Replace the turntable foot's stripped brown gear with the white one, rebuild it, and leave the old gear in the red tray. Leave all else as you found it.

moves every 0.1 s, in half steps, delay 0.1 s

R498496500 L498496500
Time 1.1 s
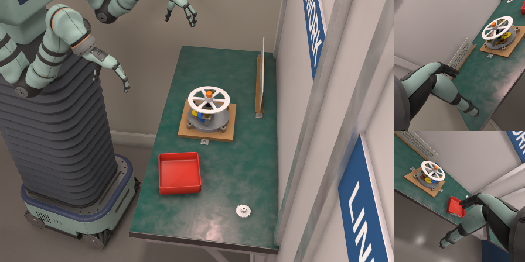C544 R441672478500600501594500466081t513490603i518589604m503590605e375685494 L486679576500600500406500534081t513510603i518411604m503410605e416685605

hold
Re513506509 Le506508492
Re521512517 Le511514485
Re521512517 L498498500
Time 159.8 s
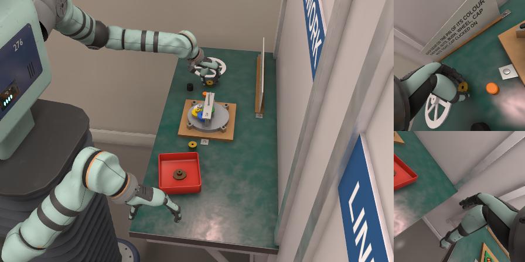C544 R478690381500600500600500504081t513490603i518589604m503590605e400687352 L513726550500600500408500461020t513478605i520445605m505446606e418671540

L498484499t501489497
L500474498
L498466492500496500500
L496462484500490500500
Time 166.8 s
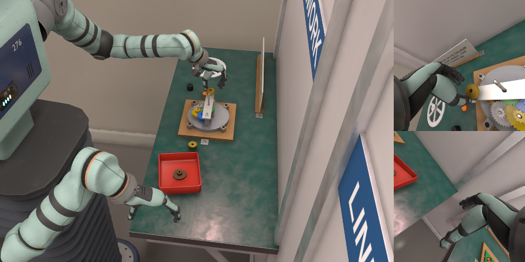C544 R478690381500600500600500504081t513490603i518589604m503590605e400687352 L516708521499600500409499458035t510487605i520440605m505439606e425676532

L527496485t504494499
L514496472t505496500
L498496466t505500500
L481496472t504503501
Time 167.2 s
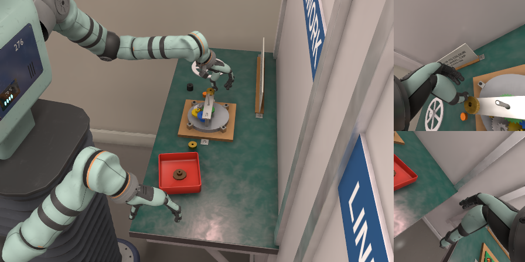C544 R478690381500600500600500504081t513490603i518589604m503590605e400687352 L521708518499600500409499458025t512476603i520439605m505439605e430675530

L469498483t503507502e478506503
L464498497t499510502
L466498513t495511502
L482500527t492509501
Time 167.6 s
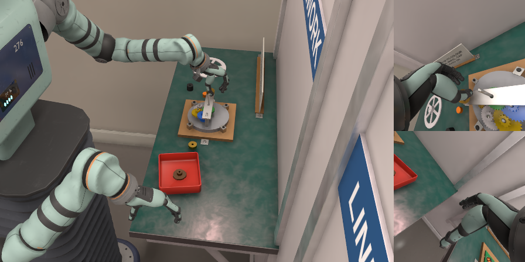C544 R478690380500600500600500503081t513490603i518589604m503590605e400687352 L516707515500600500409500458029t520481604i520439605m505439605e426677530

L500500533t491504500
L515500527t493499500
L527498516t496496500
L529496501t499494500
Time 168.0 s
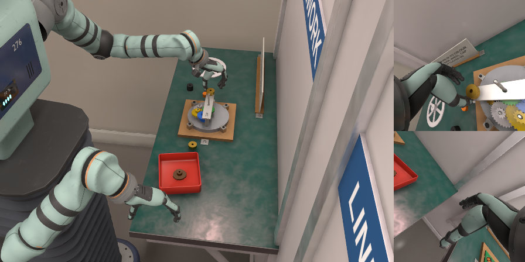C544 R478690381500600500600500504081t513490603i518589604m503590605e400687352 L517708521500600500409499458039t510490605i520439605m505439605e425675533

L525496485t501493500
L512496472t504494500
L496496466t506497500
L480496470t507502500
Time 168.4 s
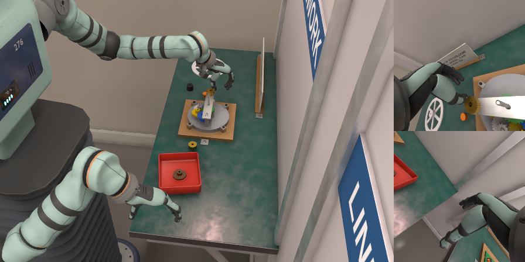C544 R478690381500600500600500504081t513490603i518589604m503590605e400687353 L521708518499600500409499458026t507478604i520439605m505439605e430675531

L468498479t506507501
L462498495t503511502
L464498511t498515503
L478500526t493514502
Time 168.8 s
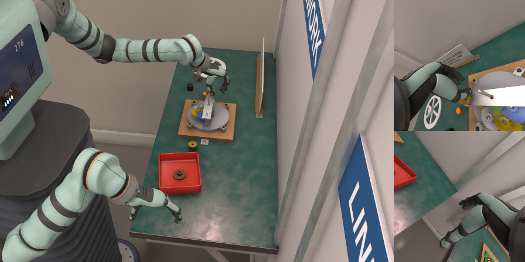C544 R478690380500600500600500503081t513490603i518589604m503590605e399687352 L516708515500600500409500458027t521478604i520439605m505439605e426677530

L496500534t492508500
L516500529t492502500
L527498516t494497499
L529494499t497494500
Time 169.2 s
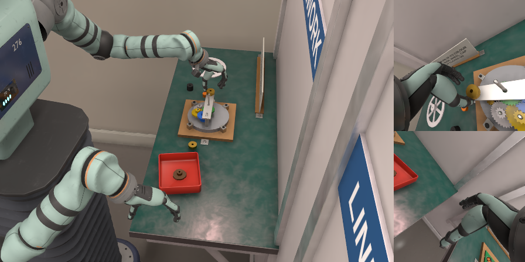C544 R478690381500600500600500504081t513490603i518589604m503590605e400687352 L517708521500600500409499458041t511493605i520439605m505439605e425676532

L524488488t500492500
L504476483t504491500
L481468480t507492500e495500503
L459476475t509496500
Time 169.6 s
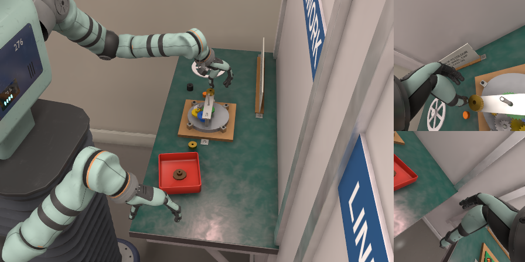C544 R478690381500600500600500504081t513490603i518589604m503590605e400687352 L520705520500600500409500458031t506483604i520439605m505439605e429675531

L448490474t505499500
L465512484t502500500
L486526495500500500500t500501500
L498518499
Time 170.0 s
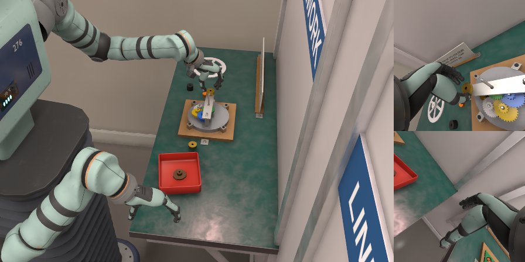C544 R478690381500600500600500503081t513490603i518589604m503590605e400687353 L512706515500600500409500458030t513482604i520439605m505439605e423677531

hold
hold
hold
hold
